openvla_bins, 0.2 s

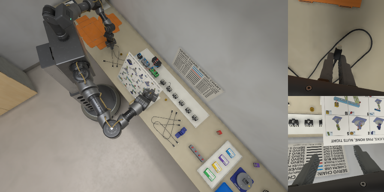R 73 -30 1182, 29 -26 92, -85 -51 12, 72. L -362 -542 1691, -6 32 95, 84 -49 22, 12. Base. Camera 2284, 6 -32 -94

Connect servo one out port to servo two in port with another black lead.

128 128 128 128 128 128 166 139 124 140 126 136 152 0 128 128 128
